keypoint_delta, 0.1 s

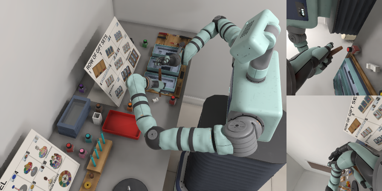R 82 856 849, -15 -57 -81, -98 16 6, 2, tips 13 32 105, 20 47 105, 5 46 105. L 79 1020 838, 14 80 59, -99 13 5, 0, tips 46 -84 66, 19 -37 47, 5 -37 44. Base. Camera 1142, 0 79 61, 100 0 0

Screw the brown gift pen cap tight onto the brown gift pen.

R496499493509487509500487509t500500500i500500500 L498499500503496505503495505t500500500i500498499m500497499 B500500500
